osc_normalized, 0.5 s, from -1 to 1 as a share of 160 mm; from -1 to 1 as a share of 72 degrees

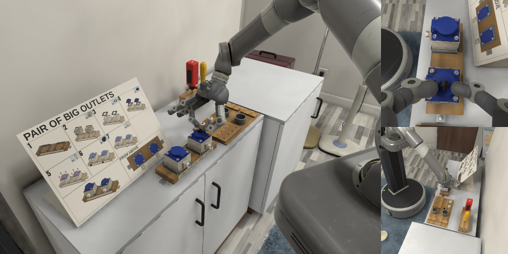R 635 103 110, -30 51 -81, 86 50 0, 18, tips 0 -22 158, 30 125 157, 0 19 161, -30 125 157. Base. Camera -88 411 674, 76 -29 -58, -36 -93 -1

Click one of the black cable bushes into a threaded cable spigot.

[-0.020, 0.026, -0.001, -0.349, -0.199, 0.003, 0.76, 0.000, 0.000, 0.000, 0.000, 0.000, 0.000, 0.000, 0.000, 0.000, 0.000, 0.000, 0.000, 0.000, 0.000, 0.000]
